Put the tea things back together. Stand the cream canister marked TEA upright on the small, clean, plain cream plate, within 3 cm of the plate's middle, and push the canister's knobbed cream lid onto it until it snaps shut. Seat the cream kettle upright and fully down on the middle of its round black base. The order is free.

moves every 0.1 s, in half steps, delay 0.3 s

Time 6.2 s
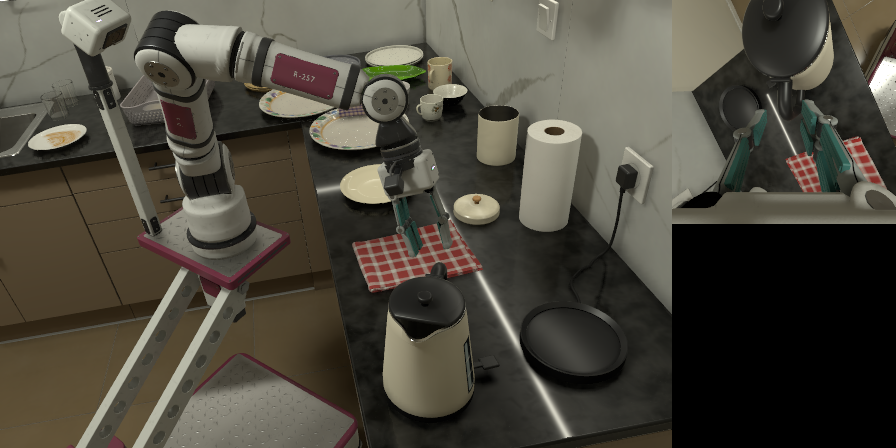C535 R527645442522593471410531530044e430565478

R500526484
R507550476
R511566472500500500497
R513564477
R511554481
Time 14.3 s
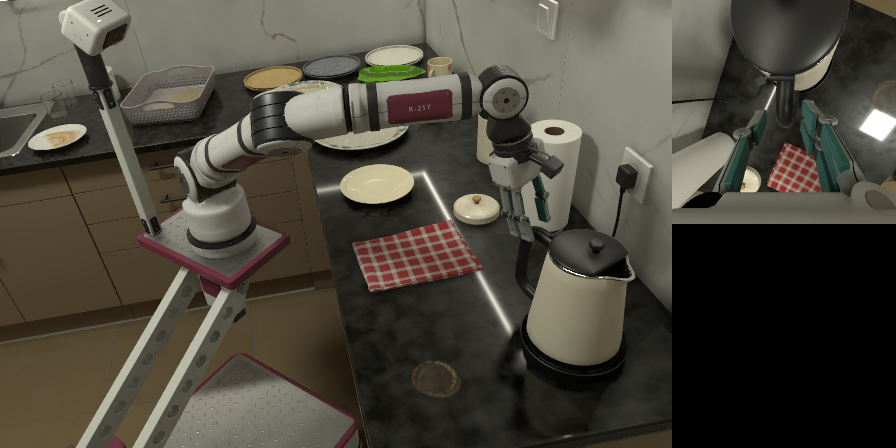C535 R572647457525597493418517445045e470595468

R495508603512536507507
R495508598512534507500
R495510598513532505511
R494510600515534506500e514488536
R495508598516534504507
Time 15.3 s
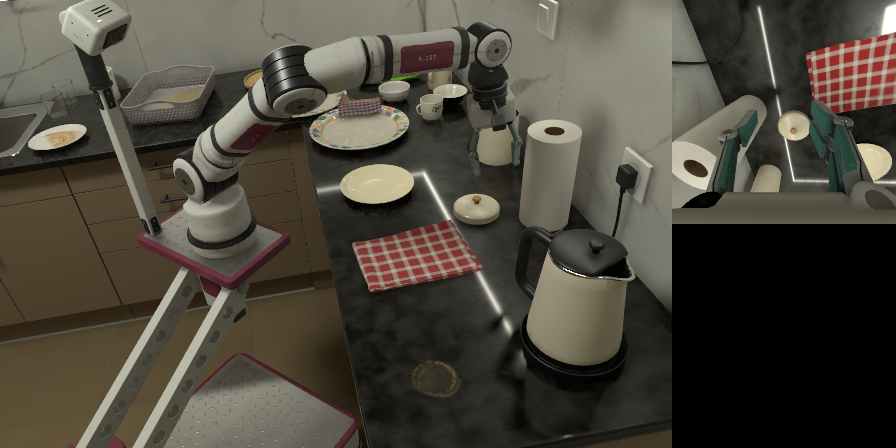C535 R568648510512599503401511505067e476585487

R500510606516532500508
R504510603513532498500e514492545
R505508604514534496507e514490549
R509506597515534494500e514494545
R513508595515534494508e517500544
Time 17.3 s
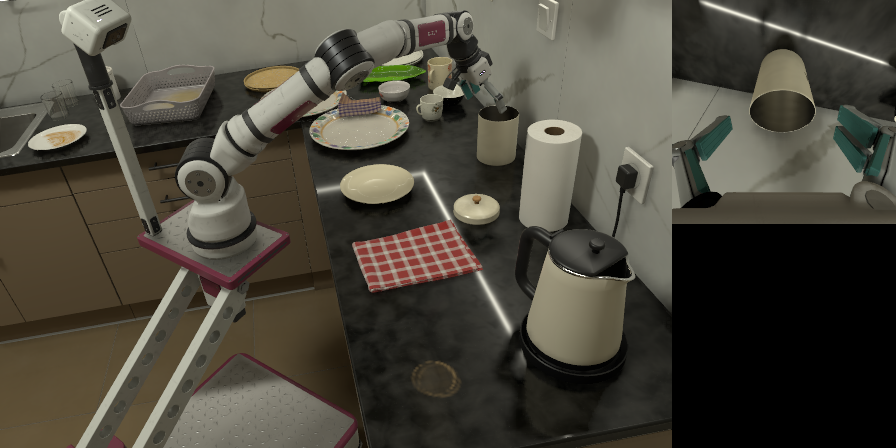C535 R585660605539591517459500591120e496596536

hold
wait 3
R498494496
hold
hold
hold
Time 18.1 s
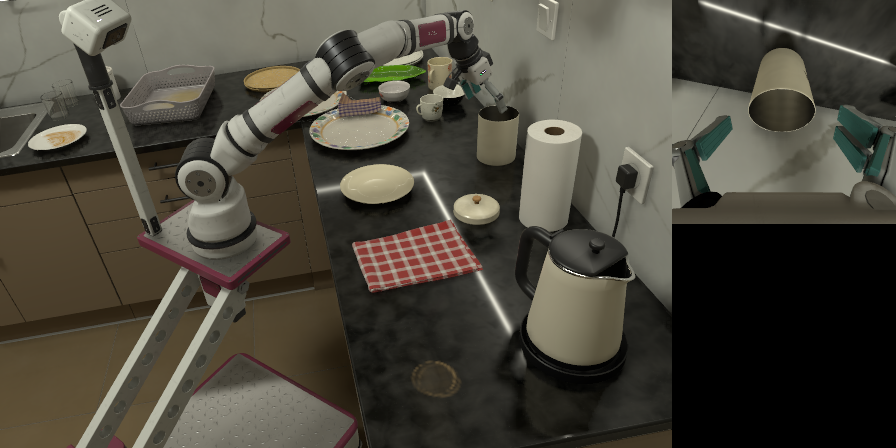C535 R586660605539591517460500592120e496597537

R504510500
R511528501e516530495
R520550505
R530564508501500498500
R528564511
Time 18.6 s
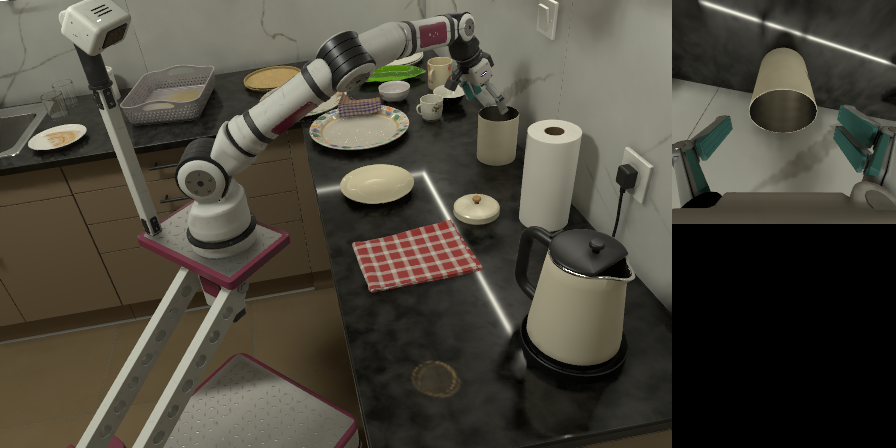C535 R587662605539591517460500592120e496597537

R521550507
R515532506
R510522503
R503510502
hold
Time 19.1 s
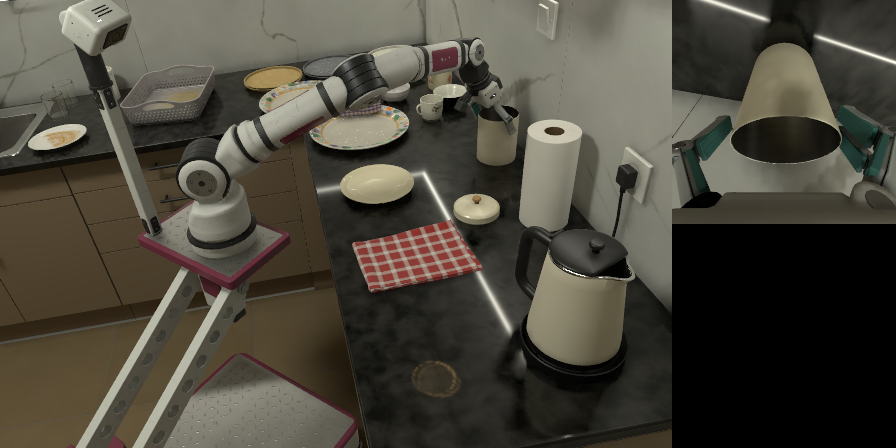C535 R593679607539591517460500592120e503610540

hold
R498494499500500500474
hold
R497496501
hold
hold
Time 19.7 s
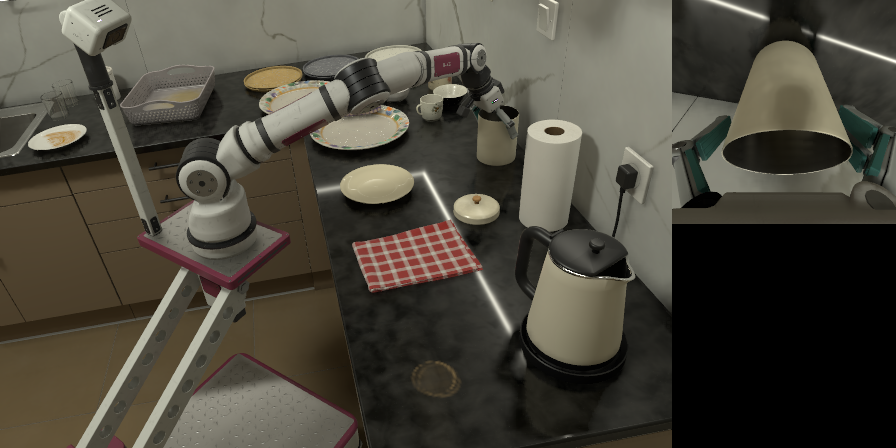C535 R595681608539590517460500592119e504613541

hold
R497482498
R490464497
R473438491
R449426485500498500500
R423444474
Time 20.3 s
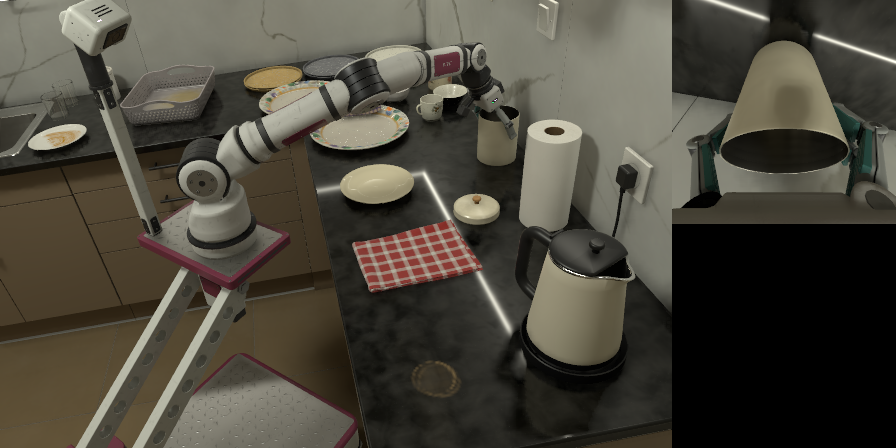C535 R595680608539590517460500592104e503613541

R402472470500498500500
R392488467499496502500
R389494465
R389498465499498502500e435426461
R391498466499498502500e431430468
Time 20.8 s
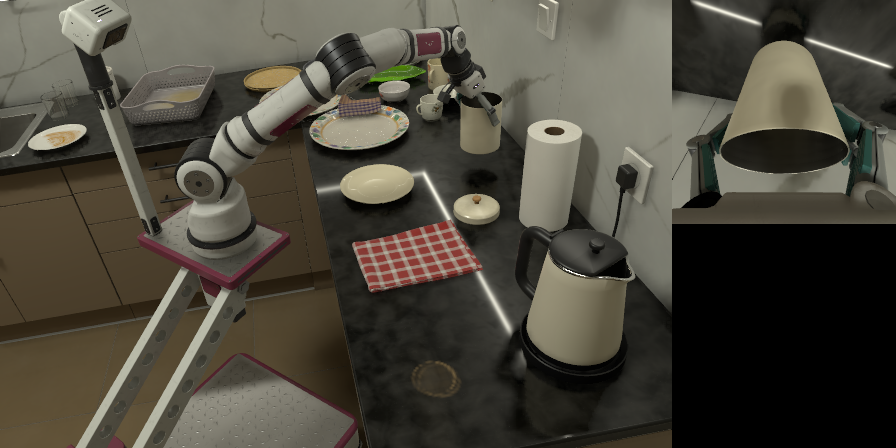C535 R579668602540590518459501591104e495594529

R391498466499498502500e431436472
R390498463499496502500e426440476
R389498465e422444483
R392498464499498502500e419446489
R392498464499498502500e413448495
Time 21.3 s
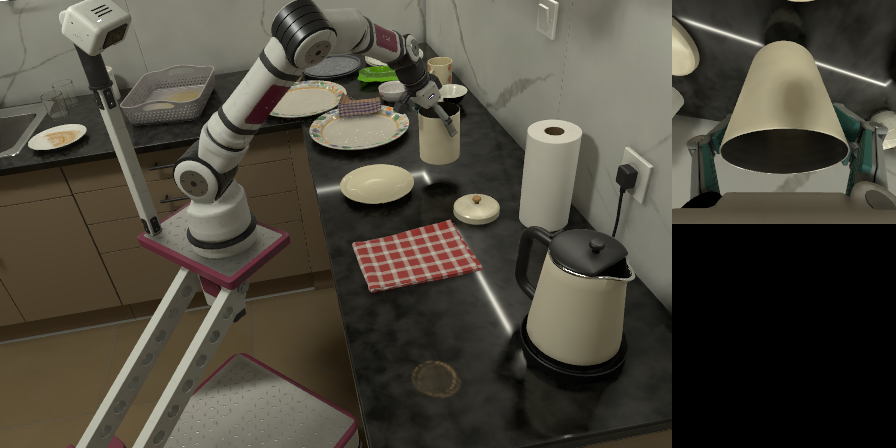C535 R550667592540590518457501590104e477574518

R393500465e409454502
R402510470499498502500e418462511
R416522473499496502500e437472517
R448528482e471486518
R477528492e500498516
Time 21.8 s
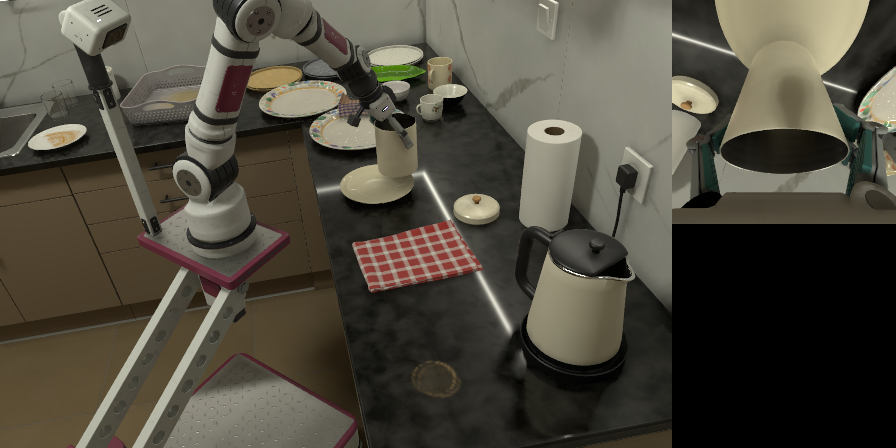C535 R521668582539590519455501589104e453559516

R492516498e511504509
R497502501e503502502
hold
hold
hold
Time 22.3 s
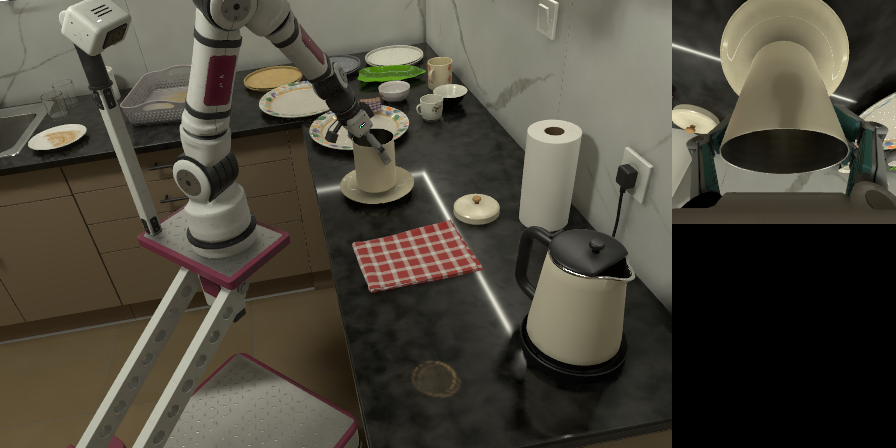C535 R509675578538590519453501588104e445556520

hold
hold
R501496498
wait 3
R499502502
R498510503
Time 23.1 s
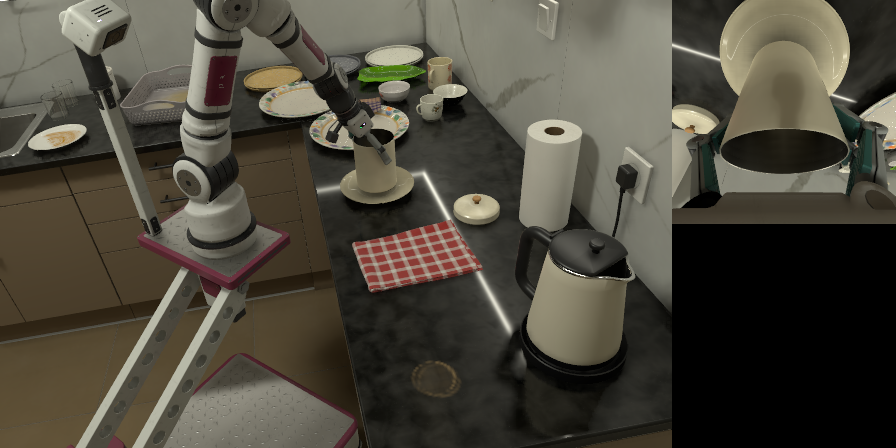C535 R509675578538590519453501588104e446556520

R498512503
R497512501502500501516
hold
R499500497500500500500
hold
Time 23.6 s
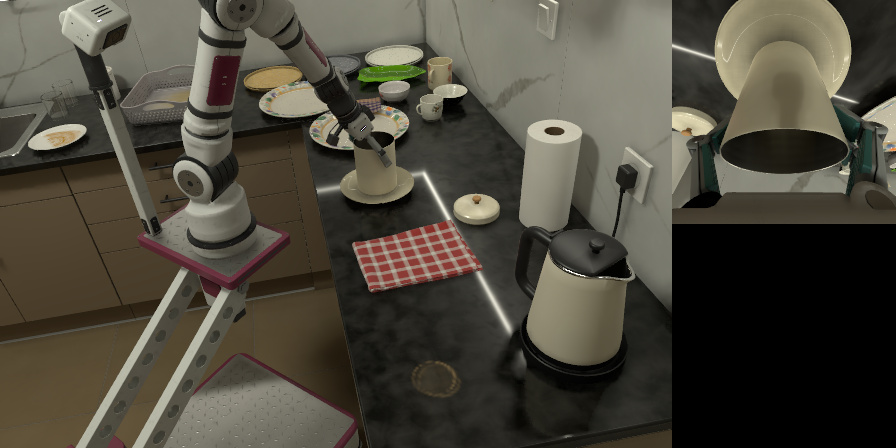C535 R509678579538590519453501588104e448556522

R498498499
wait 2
R497482498
R497464498
R496444495e448482494
R497428494e426476504
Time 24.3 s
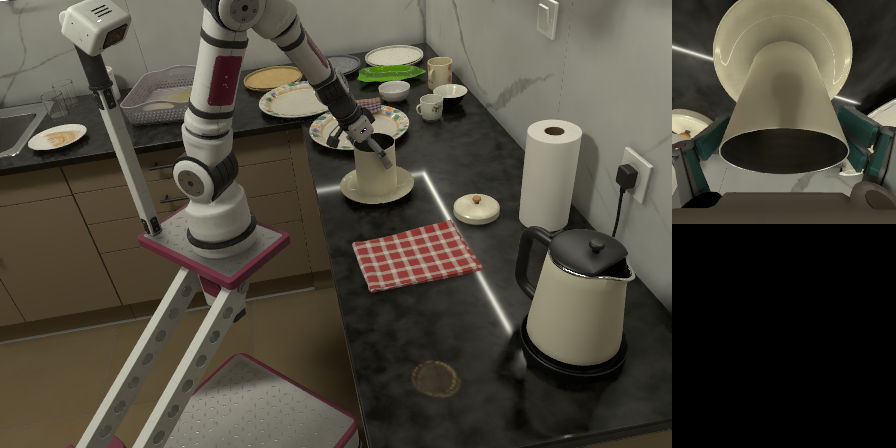C535 R509678579538590519454500589120e449557522

R509422484499506502500e441484490
R532428468498512503500e476498470
R557450452498516503500e513508461
R575482444498518503497
R585500440500518504500
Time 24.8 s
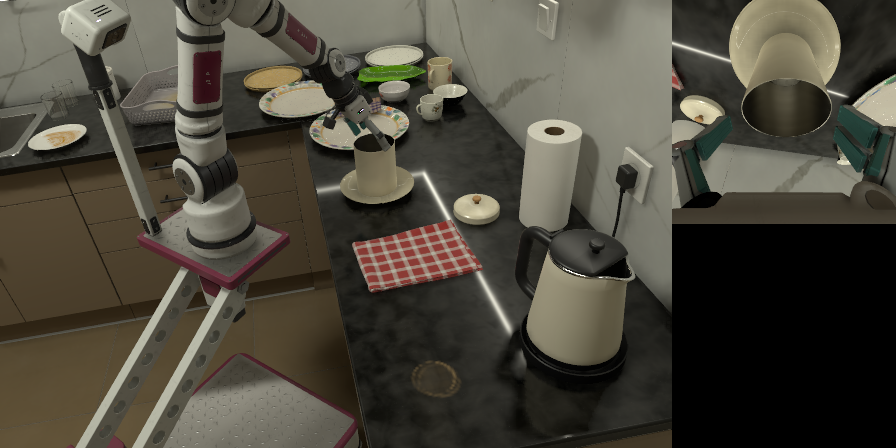C535 R509663577538591519455500589120e435553520

R587504436500518504477
R584508437498518503500
R583514439498518503465
R583522439499518502500
R583530439499518502469
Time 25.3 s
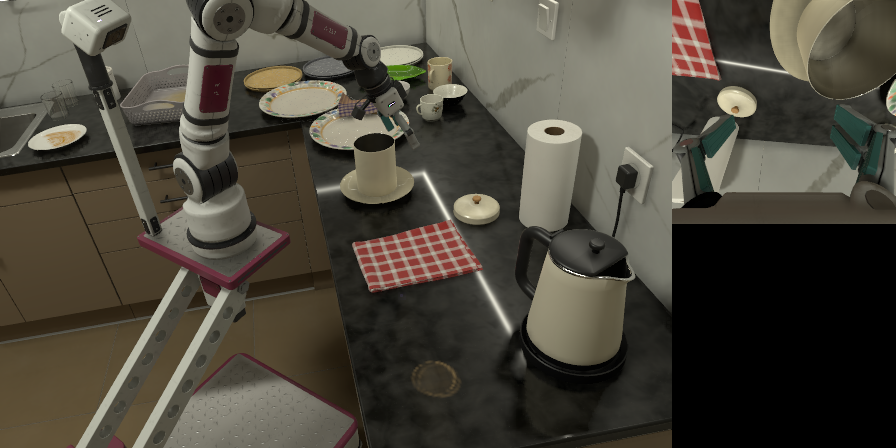C535 R530658563536593512470499595107e447558509

R574536446498518503500
R566542452499516502485
R550536464500510500500
R530522476500504500500
R514510487
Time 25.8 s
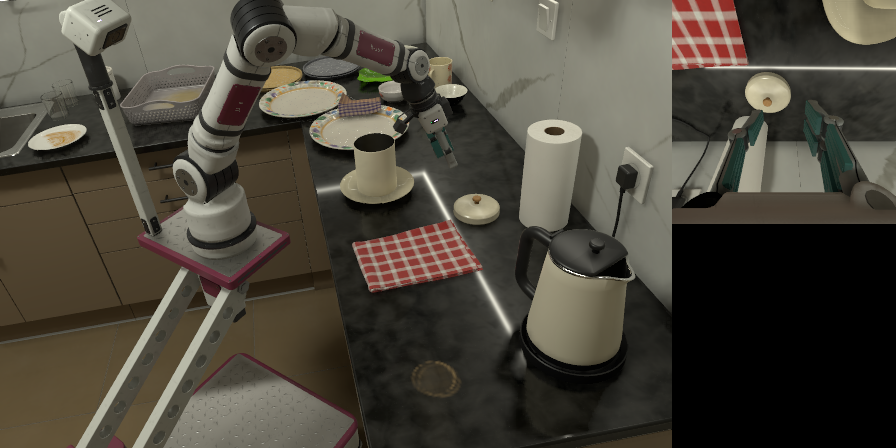C535 R552666547533594505486500599053e465569502

R505502496
R501498498
hold
hold
hold
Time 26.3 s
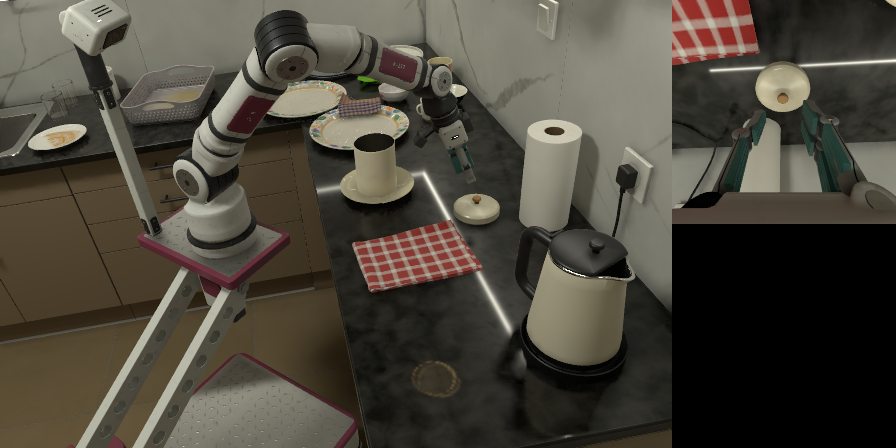C535 R561673542532595503490500600047e472575500

hold
R496496500
R495496502
hold
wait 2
R503508499500502500497
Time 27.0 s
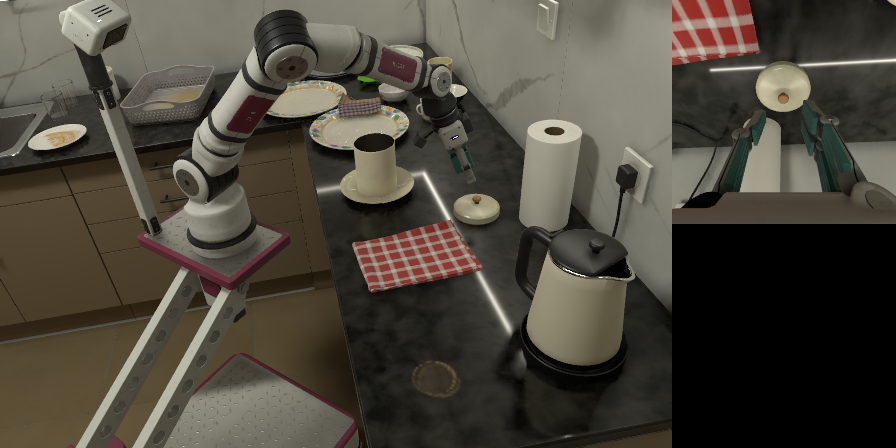C535 R560673541533594503490500600047e472575500

R507524499500502500495
R513546501e530530492
R518560501e540546481
R518556501e538544485
R513540501501500498497e527534488
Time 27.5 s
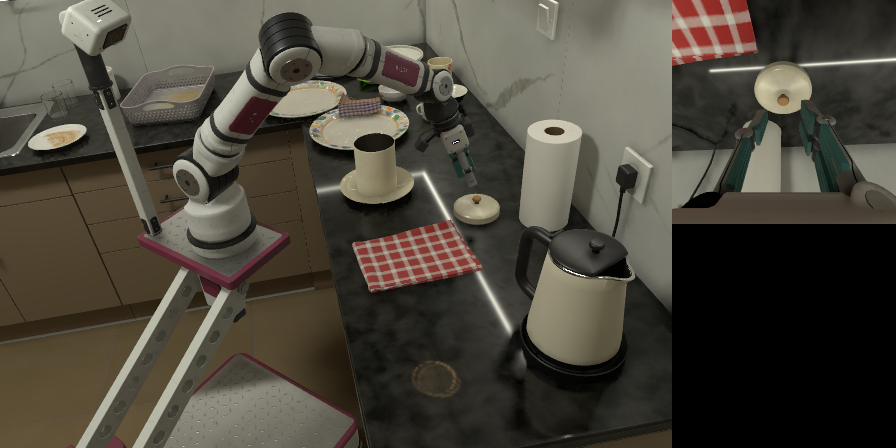C535 R562677542533594503491500600042e474576500

R509528500e520526493
R504520500
R502508501
hold
hold
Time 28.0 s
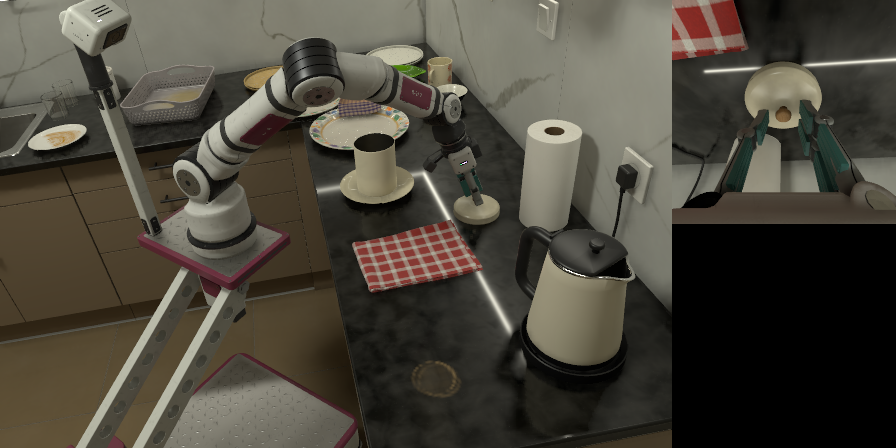C535 R566690542533594503491500600039e483587497

R498496499500500500462
hold
hold
hold
hold
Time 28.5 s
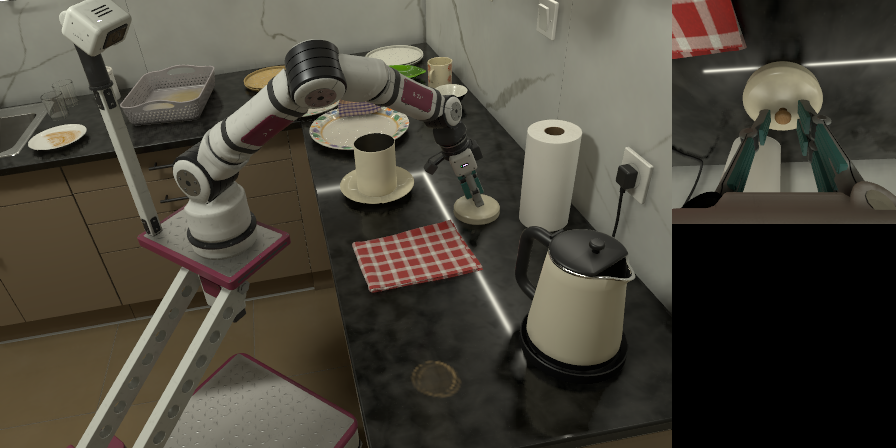C535 R567691542533594503491500600026e484588497

hold
R496484500
R494468503
R487444506500498500500
R480424511500496500500
R466414520500492500500
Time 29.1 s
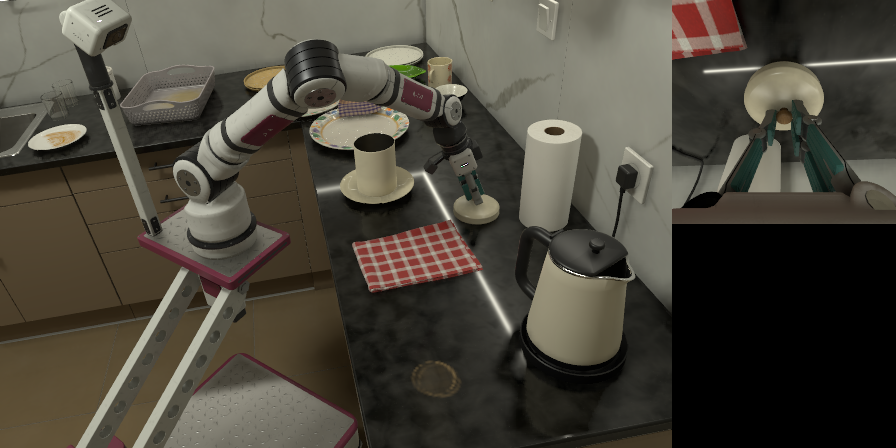C535 R566690542533594503491500600019e483587497

R454416529498488499500
R444420535498486499500
R437428538499486502500
R433432540501484503500
R431432544501484503500
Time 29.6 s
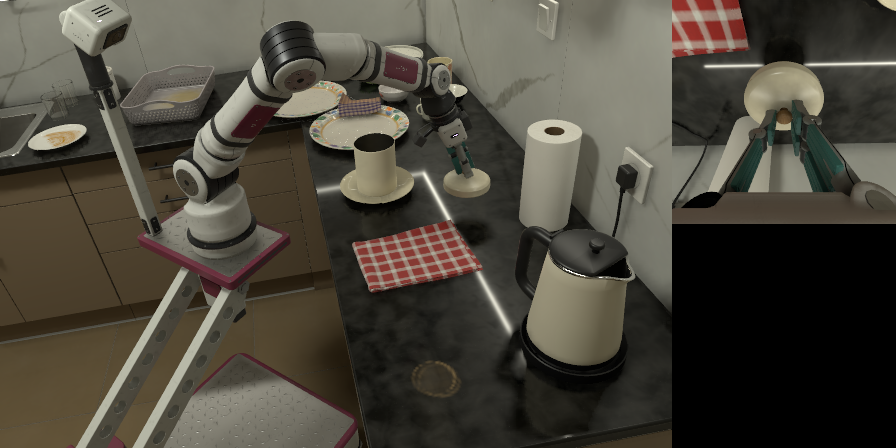C535 R559671546533594505485500599019e473577497

R429438545500486500500
R426448545500486500500
R422458548500484500500
R420468551499484502500
R414478555499484502500
